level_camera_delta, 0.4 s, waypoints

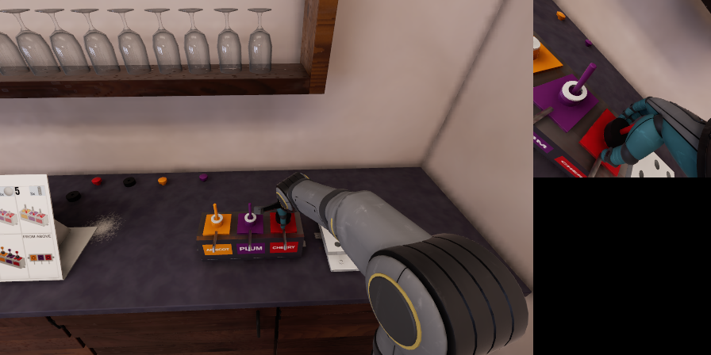R 45 525 474, 0 100 -2, -1 2 100, 50, tips 13 8 105, 18 70 106, 4 71 106. Base. Camera 662, 0 63 78, 100 0 0

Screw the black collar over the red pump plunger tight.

R502499501501420500499t500500500i500500500m500500500
